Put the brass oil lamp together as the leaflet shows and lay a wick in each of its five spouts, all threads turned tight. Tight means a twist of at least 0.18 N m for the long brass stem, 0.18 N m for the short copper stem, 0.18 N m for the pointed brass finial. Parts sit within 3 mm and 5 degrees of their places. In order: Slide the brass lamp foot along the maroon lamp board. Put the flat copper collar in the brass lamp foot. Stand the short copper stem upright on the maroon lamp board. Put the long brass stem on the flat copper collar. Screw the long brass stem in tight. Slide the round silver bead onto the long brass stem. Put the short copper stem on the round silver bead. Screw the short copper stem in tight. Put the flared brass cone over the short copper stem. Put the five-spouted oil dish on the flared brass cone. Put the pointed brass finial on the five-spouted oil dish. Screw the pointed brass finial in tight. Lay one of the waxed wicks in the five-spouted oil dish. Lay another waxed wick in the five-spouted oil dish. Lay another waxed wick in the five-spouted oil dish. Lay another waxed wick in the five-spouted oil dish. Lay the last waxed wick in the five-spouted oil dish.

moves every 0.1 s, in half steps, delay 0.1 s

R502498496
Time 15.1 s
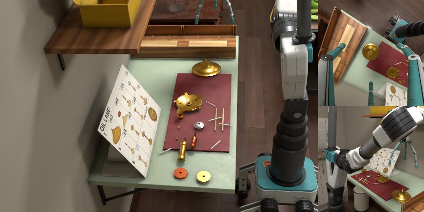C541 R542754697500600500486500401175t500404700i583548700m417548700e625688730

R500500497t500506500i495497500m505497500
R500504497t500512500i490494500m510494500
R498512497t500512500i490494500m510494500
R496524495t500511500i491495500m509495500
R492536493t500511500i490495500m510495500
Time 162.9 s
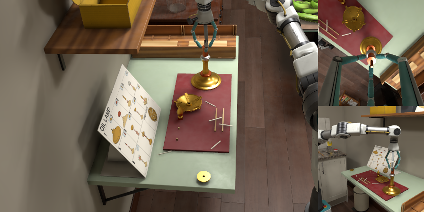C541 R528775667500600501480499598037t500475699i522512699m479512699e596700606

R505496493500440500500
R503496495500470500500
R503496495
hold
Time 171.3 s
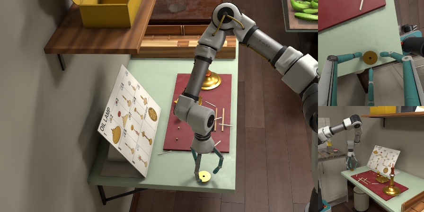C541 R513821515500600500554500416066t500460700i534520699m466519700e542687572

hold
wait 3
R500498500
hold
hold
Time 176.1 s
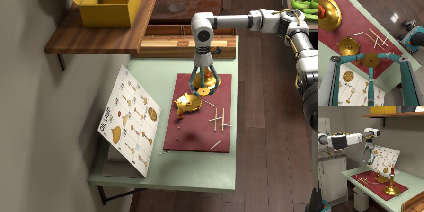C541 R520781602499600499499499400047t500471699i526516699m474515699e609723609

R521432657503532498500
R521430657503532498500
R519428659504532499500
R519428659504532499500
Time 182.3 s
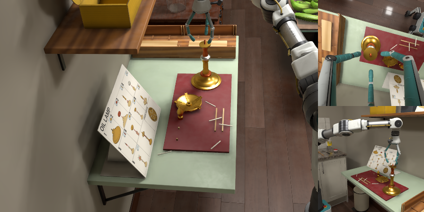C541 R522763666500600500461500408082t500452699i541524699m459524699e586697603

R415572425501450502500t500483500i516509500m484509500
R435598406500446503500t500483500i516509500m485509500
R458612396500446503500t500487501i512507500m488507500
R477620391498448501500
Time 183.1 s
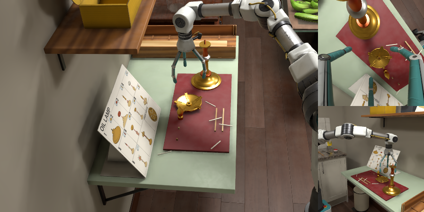C541 R505798636501600500519500402137t500425699i565537700m435538699e587706605

R500598429500470503500
R501576456500482503500
R504552476
R503526490498496501500
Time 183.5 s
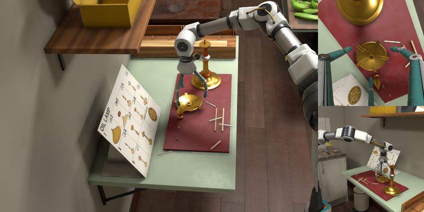C541 R504815625500600501536500407137t500425699i565537700m435538699e585708605

hold
hold
hold
hold
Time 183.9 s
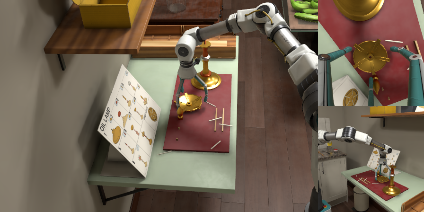C541 R504818624500600500537500407137t500425699i565537700m435538699e585709605

hold
hold
R502494499
hold
hold
R502496499
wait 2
R504506499
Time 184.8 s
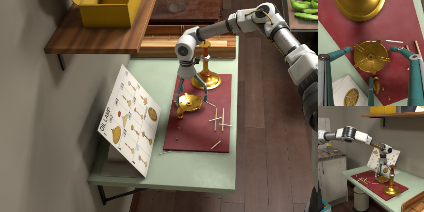C541 R504818624500600500537500407137t500425699i565537700m435538699e585709605

R504514499
R504522499
R502522499
R502514499
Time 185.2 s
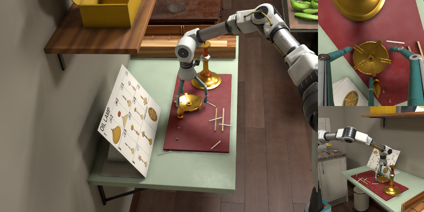C541 R504821625500600500537500407137t500425699i565537700m435538699e583710605

hold
hold
hold
Rt500506500i496497500m505497500
Rt500512500i491495500m510494500
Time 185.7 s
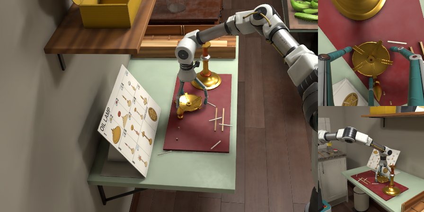C541 R504822625500600500537500407137t500426699i565537700m435537699e583710605

Rt500513500i490494500m511494500
Rt500506500i490494500m509495500
Rt500501500i499500500m501499500
Rt500508501i492495501m509494501
Rt500515500i483491500m518490500
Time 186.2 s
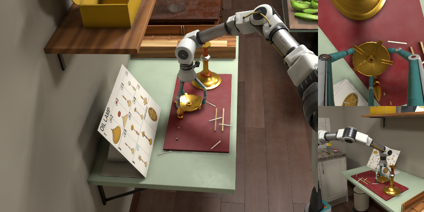C541 R504822625500600500537500407115t500438699i556532700m444532699e583710605

Rt500520499i476487499m525486499
Rt500519499
hold
Ri477487499
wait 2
R503482495
R505466496
R506434501
R508402507
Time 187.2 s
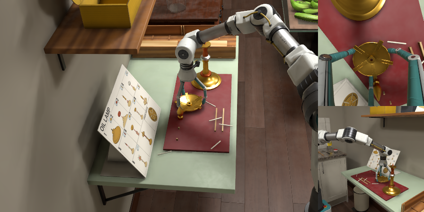C541 R504820625500600500537500407114t500438699i556532700m444532699e585709605

R515370522
R526352536
R532342546
R534340549
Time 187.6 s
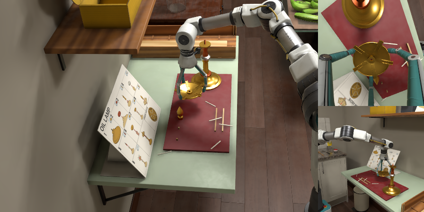C541 R506800630499600500537500407114t500438699i556532700m444532699e593705606

R535340554
R538342557e503470495
R541346564
R549358574
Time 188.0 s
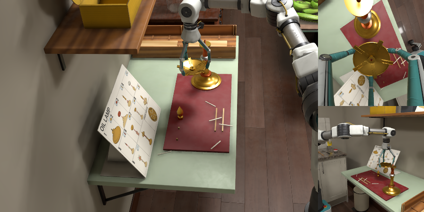C541 R512773640499600500537500407114t500438699i556532700m444532699e597700606

R557382590
R565412604
R565452604
R559486593
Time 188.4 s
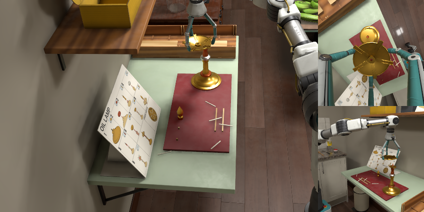C541 R521755657499600499537499407114t500438699i556533700m444532699e594695604

R542510559
R525520528
R511514504
Rt500517500m524488499
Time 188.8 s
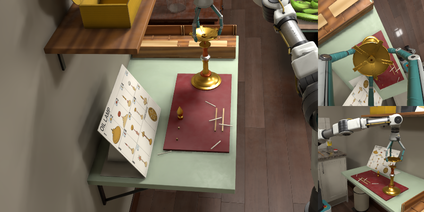C541 R528758668500600499537499407114t500438699i556532700m444532699e592697604

hold
hold
hold
R507502492
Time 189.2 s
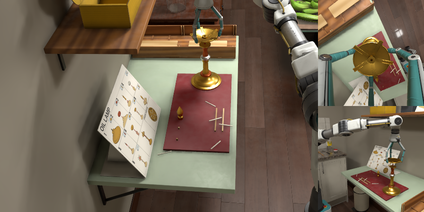C541 R528758668500600500537500407114t500438699i556532700m444533699e592697604

R505512493
R505524493
R505526493i476488499m524487499
R505526491
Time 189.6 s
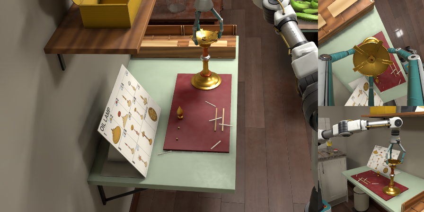C541 R527763668500600500537500407114t500438699i556532700m444533699e593698605

R505522491
R505512491
R507502492
hold
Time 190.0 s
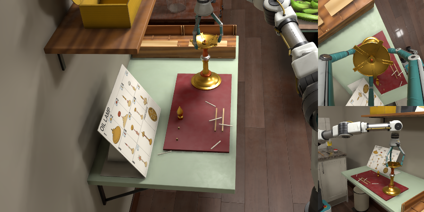C541 R527767668500600500537500407114t500439699i556533700m444533699e594700605

hold
R505496491t500513500i482491500m518491500
Rt500504500i494497500m506497500
Rt500499500i501500500m499500500
R507496492t500499500i501501500m499501500
Rt500498500i501501500m498501500
Rt500498500i501501500m498501500
Rt500493500i504503500m495503500
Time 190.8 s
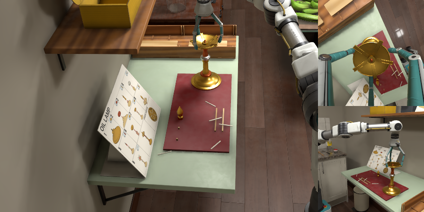C541 R527767668500600500537500407120t500435699i558534700m442534699e594700605

Rt500490500i507504500m493504500
Rt500493500i506503500m496502500
Ri502500500
R505496493
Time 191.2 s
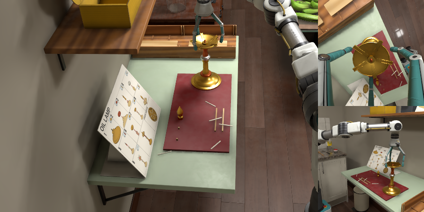C541 R528767668500600500537500407135t500426699i564537700m436537699e594700605

R505486493
R505478493
R505470493
R505470493
R505478493
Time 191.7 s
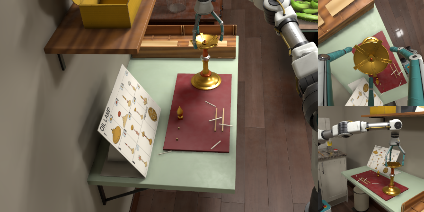C541 R528764668500600500537500407134t500427699i564537700m436537699e593699605

hold
hold
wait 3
R507498492
hold
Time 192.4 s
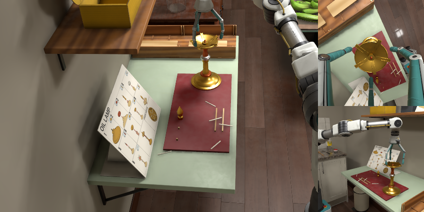C541 R528762668500600500537500407134t500427699i564537700m436537699e593698604

hold
hold
hold
R500494484500494500500t500507500i495497500m505497500
R493492472500484500500t500513500i490495500m510494500
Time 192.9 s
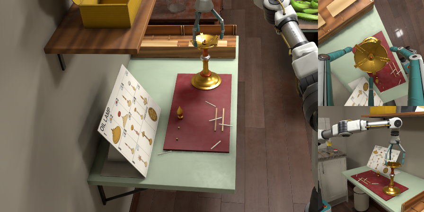C541 R528762668500600500537500407134t500427699i564537700m437537699e593698604

R480488447500466500500t500514500i490494500m511494500
R467486424500450500500t500513500i490494500m511494500e511502501
R453488397500428500500t500513500i490494500m511494500e510502503
R441494375500410500500t500513500i490494500m510493500e506502501
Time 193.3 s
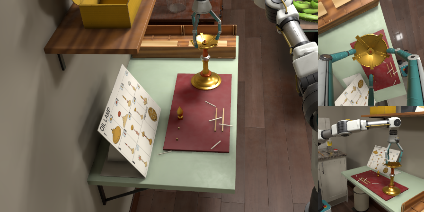C541 R523760659500600500556500417103t500444699i551530700m450530699e596697605

R433510362500392500500t500513500i490494500m510493500e494502499
R429528357500384500500t500512500i490494500m510494500
R432554360498380501500t500512500i490494500m511494500
R435576367498382501500t500511500i489494500m511494500
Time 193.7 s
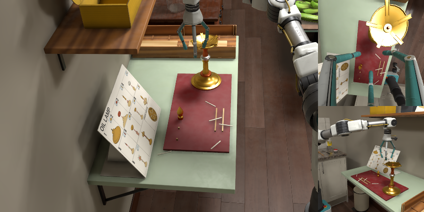C541 R511763636501600501594500467072t500461699i539522700m462521699e595697604

R442598380497384500500t500510500i489494500m510494500
R448612390497390500500t500504500i489494500m509495500
R451620401498394501500t500503500i495497500m504498500
R455620408497400502500t500500501i499499500
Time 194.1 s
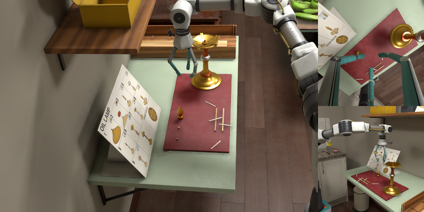C541 R500781616501600501594498535046t500471699i526515700m475515699e587698603

R465612423497416502500t500506499i495497498m506497498e448528493
R473598440498436501500t500501500i498499500m501499500e454530493
R484574464500462503500t500505499i493496499m507496499
R493552482500480503500t500498501i501501501m498501501
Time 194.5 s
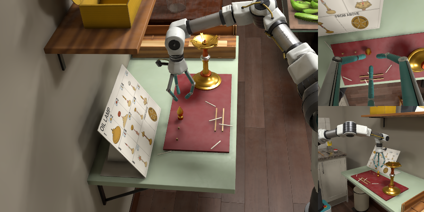C541 R494800603501600501566499575038t500474699i522513699m478513699e579701602

R499528493
hold
hold
hold
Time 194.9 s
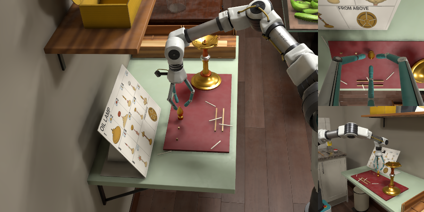C541 R493805602500600500562500578041t500473700i523513699m477513699e578702602

R503496498
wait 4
R502496499
hold
hold
hold
R502508499
R502522499
